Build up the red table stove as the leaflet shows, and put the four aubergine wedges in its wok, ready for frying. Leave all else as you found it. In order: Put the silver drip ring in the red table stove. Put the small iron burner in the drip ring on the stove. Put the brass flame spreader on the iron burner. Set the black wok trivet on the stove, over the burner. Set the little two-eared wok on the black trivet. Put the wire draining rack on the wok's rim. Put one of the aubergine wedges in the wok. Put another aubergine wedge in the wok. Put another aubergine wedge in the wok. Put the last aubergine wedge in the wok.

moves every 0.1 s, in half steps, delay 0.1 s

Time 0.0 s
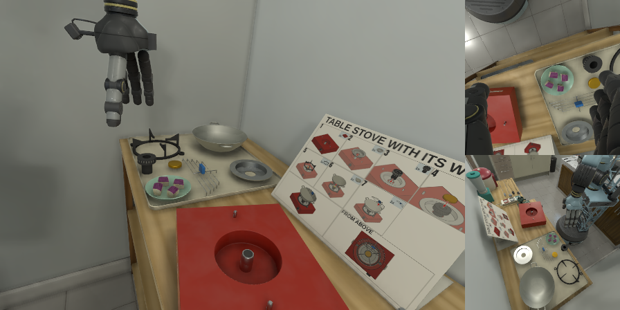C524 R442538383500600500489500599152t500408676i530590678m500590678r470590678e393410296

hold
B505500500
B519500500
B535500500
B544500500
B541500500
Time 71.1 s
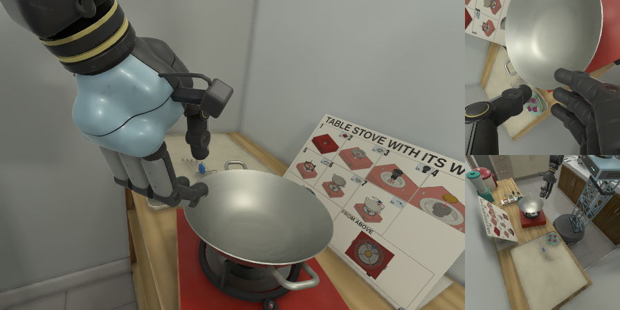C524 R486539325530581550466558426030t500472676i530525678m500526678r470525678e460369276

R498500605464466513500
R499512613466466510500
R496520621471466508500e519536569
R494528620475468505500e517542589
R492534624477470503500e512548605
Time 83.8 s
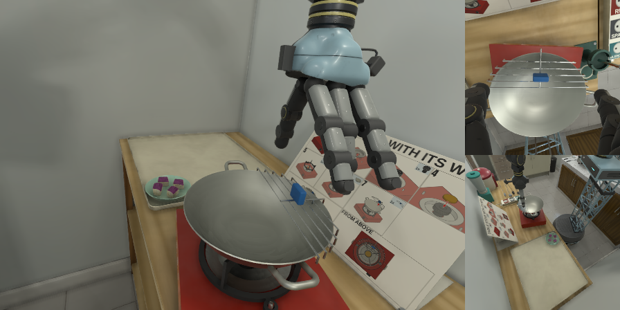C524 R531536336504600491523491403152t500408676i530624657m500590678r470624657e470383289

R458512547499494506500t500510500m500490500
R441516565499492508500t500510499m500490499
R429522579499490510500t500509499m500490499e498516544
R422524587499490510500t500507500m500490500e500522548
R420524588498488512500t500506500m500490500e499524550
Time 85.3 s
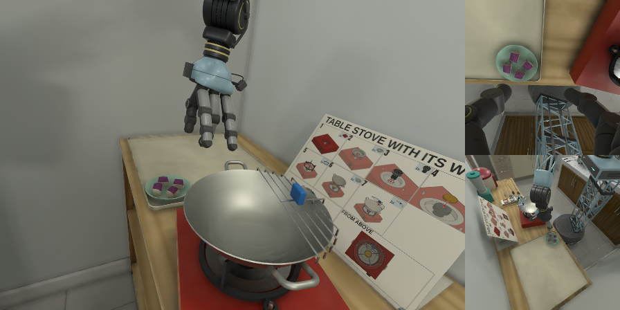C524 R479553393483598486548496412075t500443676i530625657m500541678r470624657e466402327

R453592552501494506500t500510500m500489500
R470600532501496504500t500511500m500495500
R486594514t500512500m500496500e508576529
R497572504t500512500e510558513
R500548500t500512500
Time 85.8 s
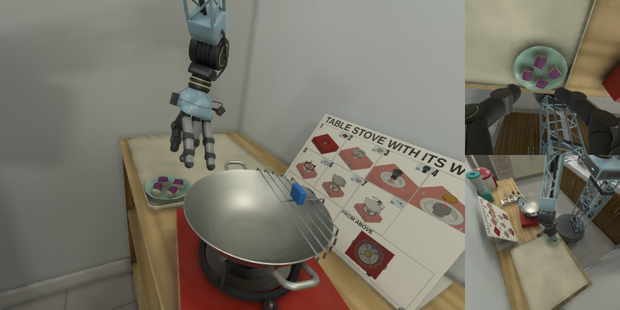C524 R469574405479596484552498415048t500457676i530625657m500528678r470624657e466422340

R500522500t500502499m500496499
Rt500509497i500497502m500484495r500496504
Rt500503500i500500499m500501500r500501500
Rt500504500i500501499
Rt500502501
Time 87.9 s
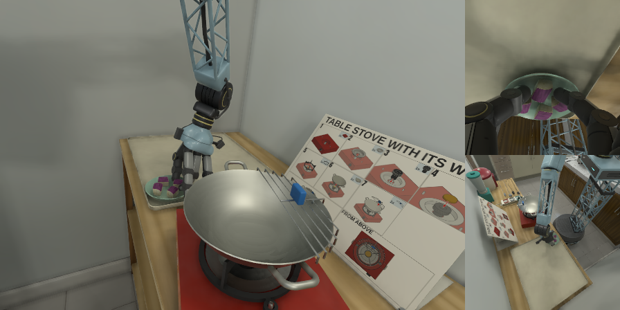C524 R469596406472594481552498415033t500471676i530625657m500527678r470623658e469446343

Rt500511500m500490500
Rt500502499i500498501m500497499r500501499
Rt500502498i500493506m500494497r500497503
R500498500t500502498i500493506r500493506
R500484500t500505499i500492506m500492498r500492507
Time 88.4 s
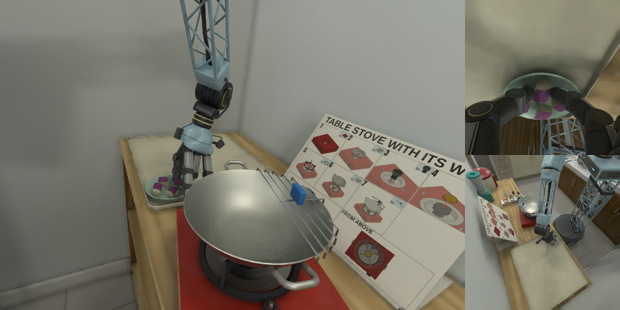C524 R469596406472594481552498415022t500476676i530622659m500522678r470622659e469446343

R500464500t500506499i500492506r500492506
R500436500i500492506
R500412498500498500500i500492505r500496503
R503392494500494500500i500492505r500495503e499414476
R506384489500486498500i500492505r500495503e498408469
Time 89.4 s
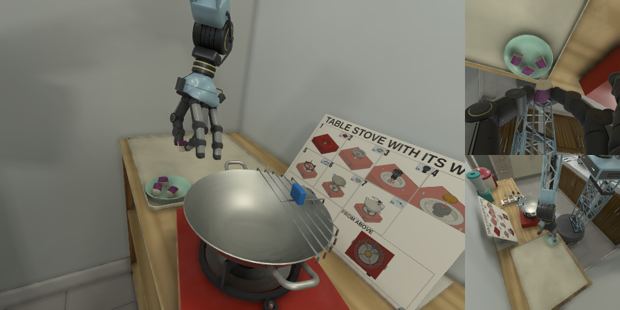C524 R473560399483596477574497433021t500477676i530601673m500521678r470605671e467413334

R527480447501440490500e493454475
R525480447504440488500e490448472
R525480447504440488500e488446472
R525480447504440488500
R525480447504442488500
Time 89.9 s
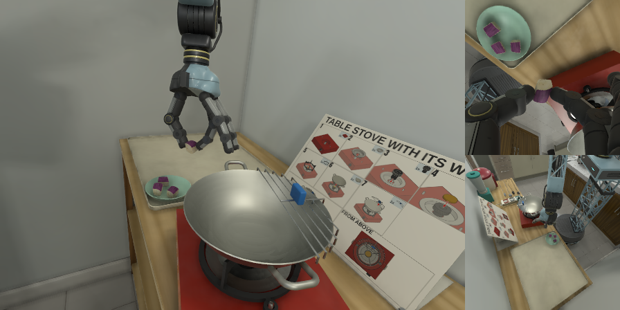C524 R479555385505597477597490479021t500477676i530600674m500521678r470602673e464400328

R525482445506442489500
R525480445505442491500e485446460
R527480445505440493500e490452452
R530480443507440493500e493452445
R530480443511442495500
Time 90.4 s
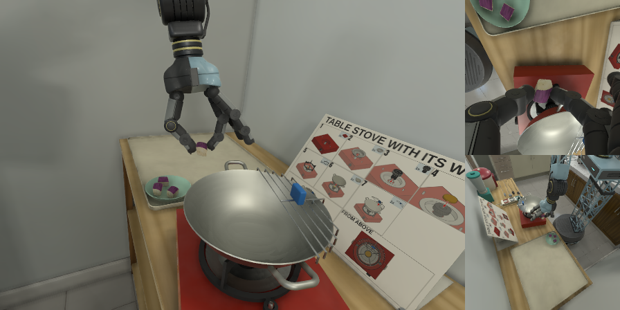C524 R486551372523597489594481529021t500477676i530600674m500521678r470601673e461386319

R528480441512442500500
R530482441512442504500
R530482441512444504500
R529484449512450504500
R524486457510456503500e519490420
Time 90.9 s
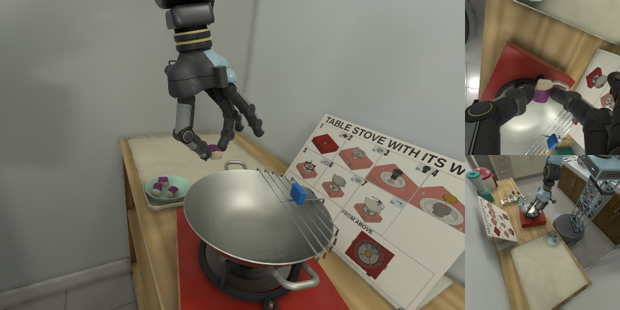C524 R494546358523597511567476570021t500477676i530600674m500521678r470601673e461376301

R521488462508462503500
R521488466508466503500
R518490470508470503500
R516492472508472503500e531522399
R516494472506472503500e532530395
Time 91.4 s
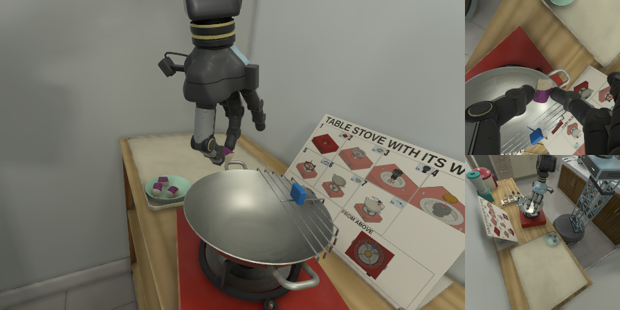C524 R498543350515596525541471586021t500477676i530600674m500521678r470601673e466376280

R516492472506470501500e531538387
R514492472506470501500e530546377
R516492468508468501500e524550378
R516492470508468503500e520554382
R518490468508466503500e515560383
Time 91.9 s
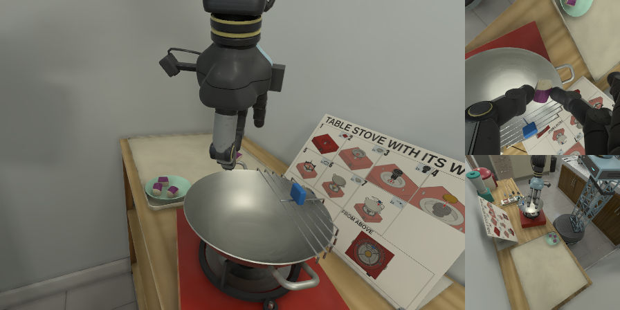C524 R502541343507594532518467593021t500477676i530600674m500521678r470601673e473385253

R519490466508462501500e514570379
R521492462510460501500e510582378
R523504463510458501500e510592390
R521518466510462501500e512596411
R513530479506474501500e513574449
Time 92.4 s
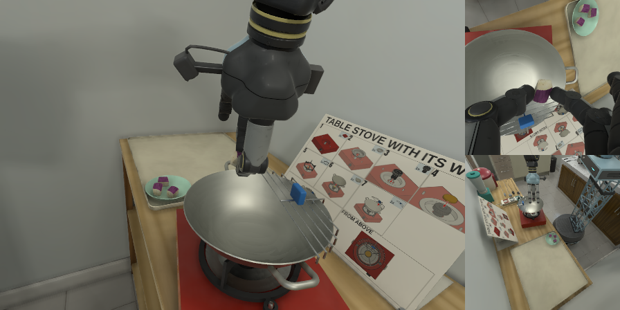C524 R507539334495592539489460591021t500477676i530600674m500521678r470601673e475403224

R505532491e511542481
R500522500e508516503
Re502502502
hold
hold
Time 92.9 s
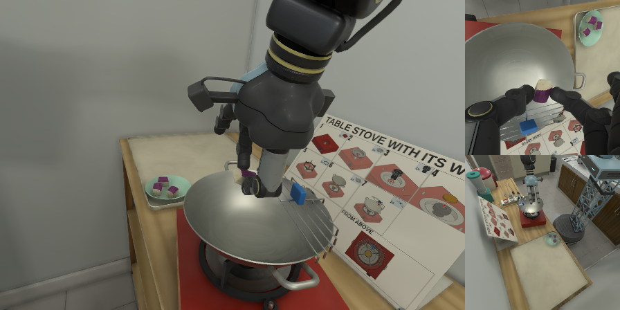C524 R509544332490591541478458588021t500477676i530600674m500521678r470601673e478414218

R500502500
R500514502
R499530504
R499552504502500500500
R499568504
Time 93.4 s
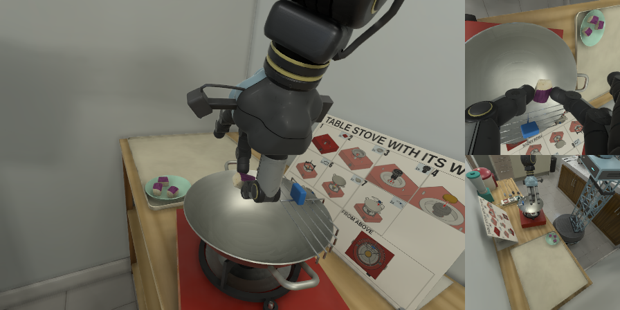C524 R509547331490591541479458588021t500477676i530600674m500521678r470601673e478415219

R500570500
R500558500
R500542498
R498530500
hold
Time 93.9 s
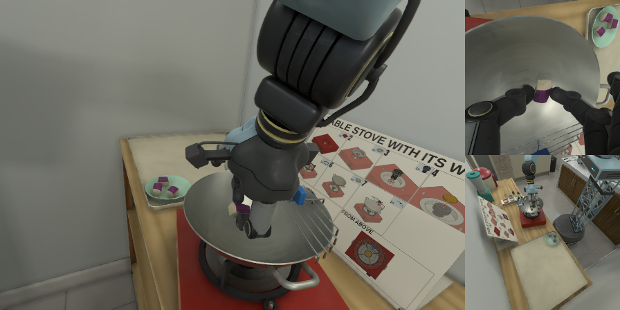C524 R508562332489590542479457588021t500477676i530600674m500521678r470601673e483425221

R500504500
hold
hold
R500500500t500502500m500496499
Rt500501500m500499500
Rt500499500m500501500
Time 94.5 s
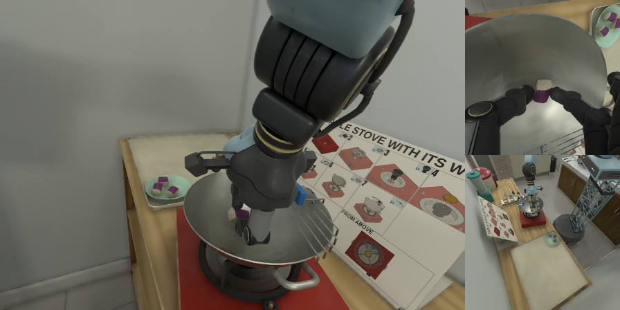C524 R509564332490590542478457588021t500477676i530600674m500521678r470601673e483425222

hold
Rt500499500m500501500
Rt500498500m500501500
Rt500495500i500511493m500505500r500510494
Ri500516490r500516490
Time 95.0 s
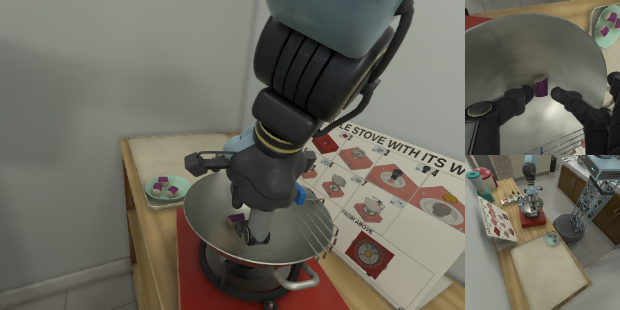C524 R509564332490590542478457588024t500475676i530600674m500523678r470601673e483425222

Ri500516489r500516489
Ri500514490r500513490
R500492498i500510492r500509493
R501478496r500506495
R501454492i500502498
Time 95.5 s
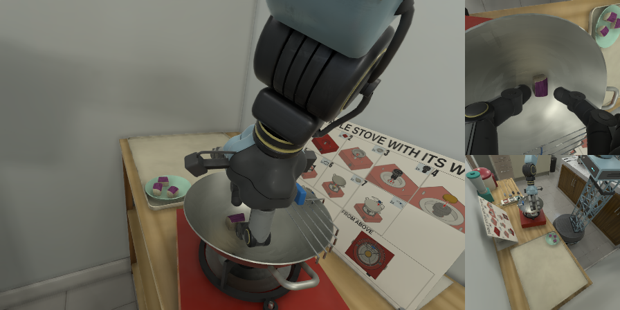C524 R509563332490590542479457588033t500471676i530622659m500527678r470622660e483425222

R502430488498498500500i500503497
R494414497496488497500i500504496r500503497e476452481
R482406518495474495500
R464426544493460493500i500505496
R451460568491450491500
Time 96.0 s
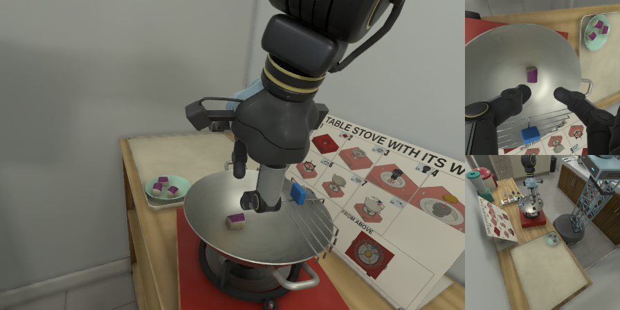C524 R507546331489591539471460587033t500471676i530621660m500527678r470621660e479415219

R443494583489444490500i500503497
R442510589487442490500
R442516589487442488500r500504496e533510613
R440516589487444488500e529514617
R440518587487444488500
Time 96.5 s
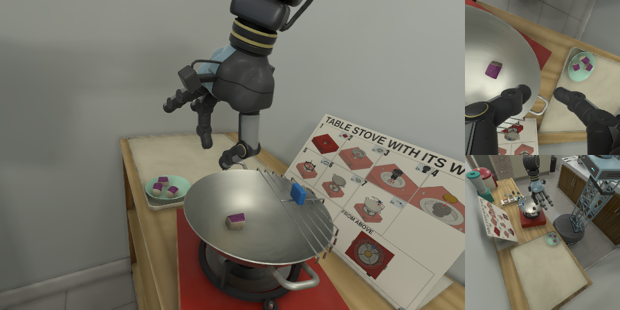C524 R494543350482596523431471566033t500471676i530625657m500527678r470622660e485412241

R440516587489444489500r500503497
R440518589489444489500
R438516589487444488500e505516630
R440516589487444488500
R438518587489444489500r500503497
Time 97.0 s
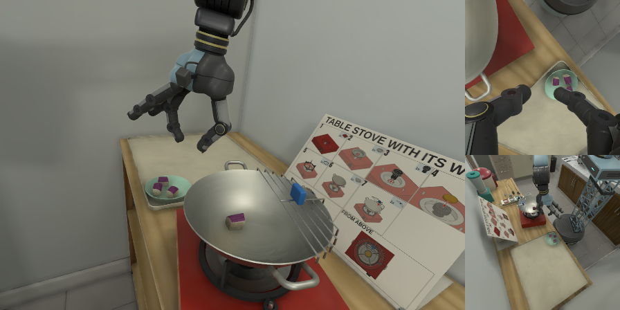C524 R479548372485599505405485527033t500471676i530625657m500527678r470621660e489416272

R440518585489446489500
R438518587489444489500e475520632
R440524587489444489500r500503497e471530629
R438538585489446489500e465538629
R446558574489452489500r500503497e464548620
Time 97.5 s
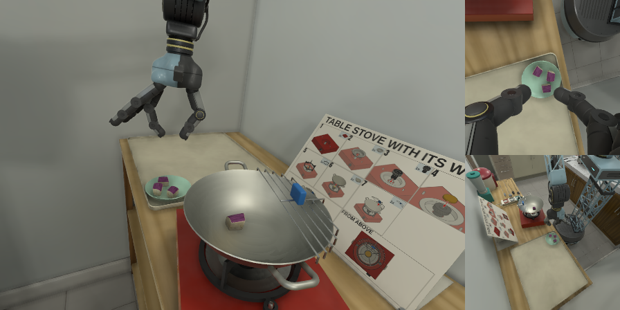C524 R465552393496599490402494479033t500471676i530625657m500527678r470619662e485421305

R456580561491460491500r500503497e466558604
R471594539495474493500r500503497e476566577
R485594518499486496500r500503497e488566547
R495576505r500504497
R500554500
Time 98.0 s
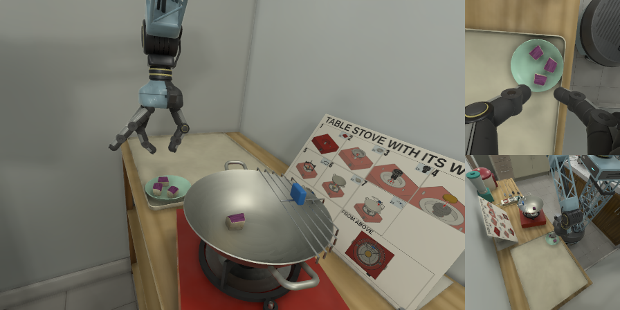C524 R455572407507598483412498452033t500471676i530625657m500527678r470616664e478436328

R500532500
Rr500505496
Rr500505496
Rr500504496
R500500500
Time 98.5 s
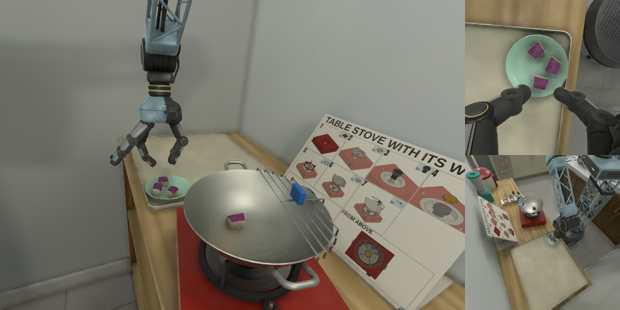C524 R455580407507598484413498451033t500471676i530625657m500527678r470622659e477441331

Rr500503497
Rr500503497
R498506500
R498516500500502500500
R498534500500504500500
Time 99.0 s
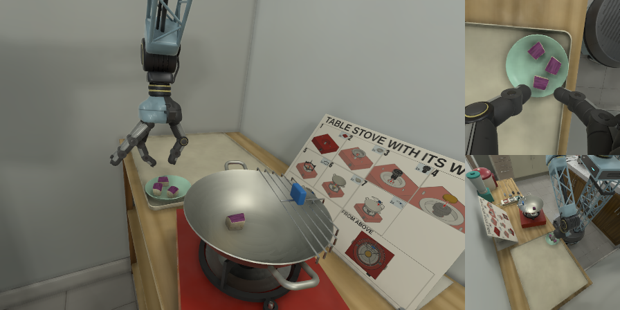C524 R455580407507598484413498451033t500471676i530625657m500527678r470621660e477442331

R500550500r500503497e499538508
R500556500e496546514
R498552500e497538510
R500538500r500503497e497528508
R500530500
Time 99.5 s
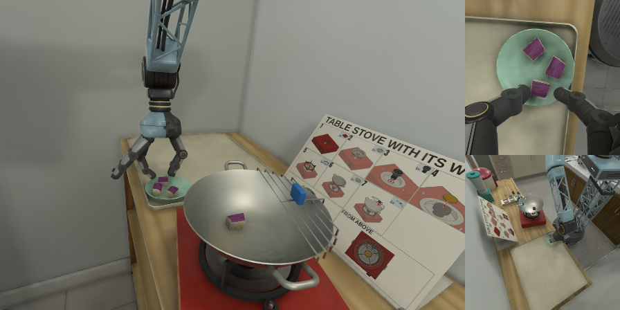C524 R455592407506598484412498453033t500471676i530625657m500527678r470619662e477450333

R500520498r500503497
Rr500503497
Rr500503497
Rr500503497
Rr500504496
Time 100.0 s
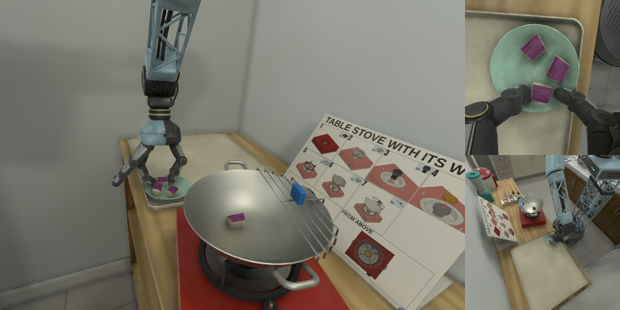C524 R455596407507598484412498453033t500471676i530625657m500527678r470616664e476453334

Rt500502500m500498500r500509492
Rt500505500m500494500
Rt500509500m500491500
Rt500504500m500499500r500506495
Rt500502499i500497503m500495498r500503497
R500500500t500503498i500493506m500492496r500498502
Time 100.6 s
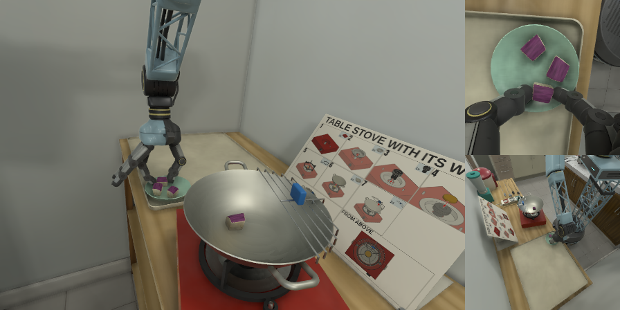C524 R455596407507598484412498453026t500475677i530625657m500524679r470621660e476453334

R500498500i500493506r500494505
R500484500t500506498i500492506m500491497r500493505
R500464500i500492506m500492498r500494505
R502434498i500492506r500495504e506454487
R505410495500502500500i500492505r500494504e512438471
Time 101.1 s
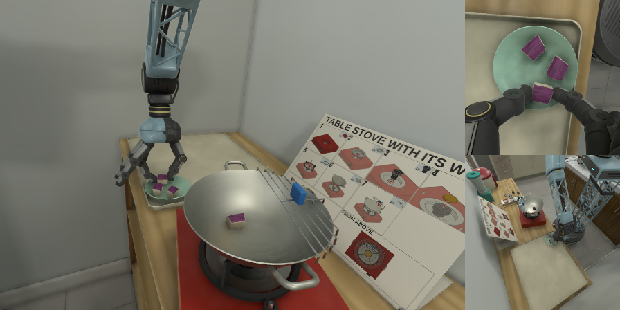C524 R455593407507599484412498453025t500474676i530615665m500523677r470614666e477451334

R512394483504510503500i500492505r500497502e521426450
R524390471506520503500e525418433
R541398451509534505500i500493504r500498501e535420404
R553412434513544508500
R565432420515552510500
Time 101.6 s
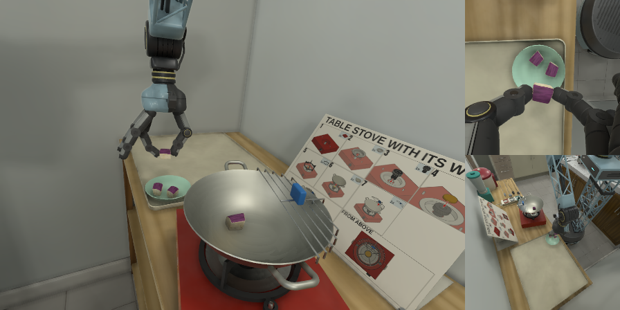C524 R459568402504599488407499464025t500474676i530605671m500523678r470609669e482432320

R570446414517556512500i500498501m500492498r500497502e537456354
R572454413519558511500e530462349
R572456413519558511500e520462347
R570454412519558511500e509464352
R568456412519558511500e499464355
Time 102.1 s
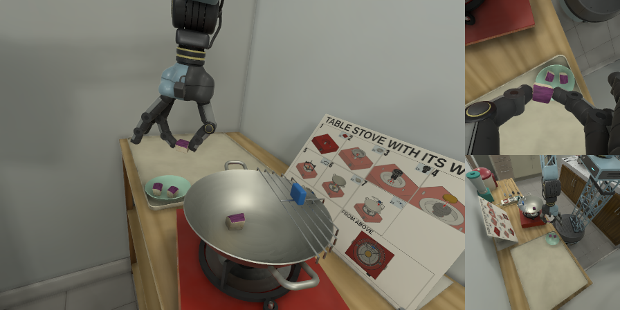C524 R476554381494600504401493511025t500475676i530601674m500523678r470605672e489419284

R568458412519558511500e491466358
R568456412519558511500e482468362
R568456412517558510500e476470364
R568456412517556510500e469472369
R568456412519556509500e463476380
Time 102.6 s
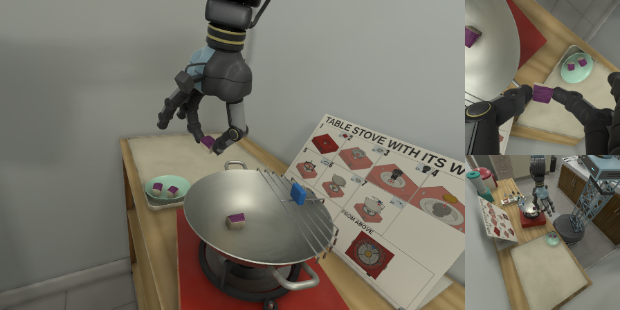C524 R492543360492597524420480556025t500475676i530601674m500523678r470605672e486410249

R568458414519558509500e459476386
R568464414519558509500
R563478418517554510500
R552514430515544508500
R537548450511532506500
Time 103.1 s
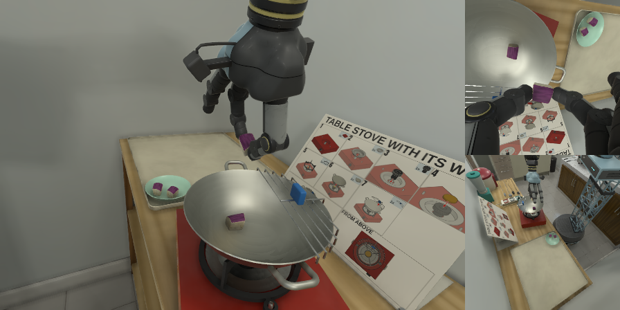C524 R509533339501591541457463583025t500475676i530601674m500523678r470605672e475404222

R519558476506518503500
R507546493
R500522500
hold
R500500500
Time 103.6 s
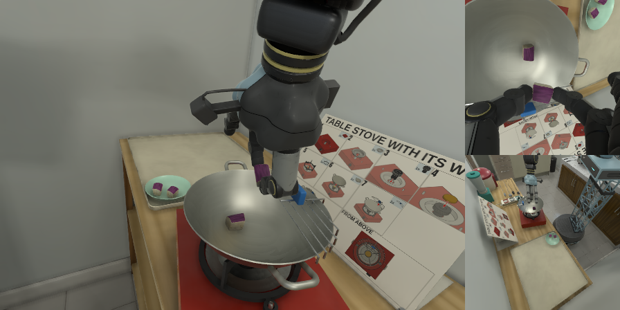C524 R514543332505589545472458586025t500475676i530601674m500523678r470605672e476409219

hold
hold
hold
R500514500
R500530500e511516510
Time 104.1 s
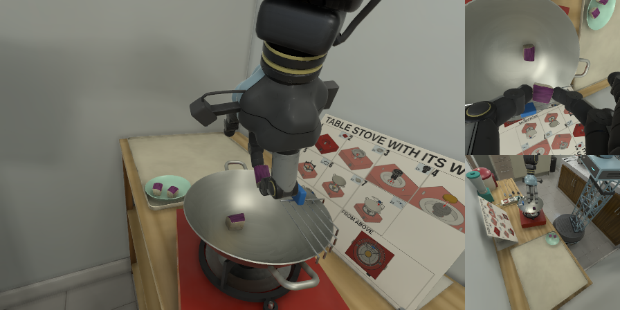C524 R514543332505589545471458586025t500475676i530601674m500523678r470605672e476408219

R500554500e518526518
R500568500e523532525
R500570500e525534527
R500560500498500498500e521528525
R500544498e514518520
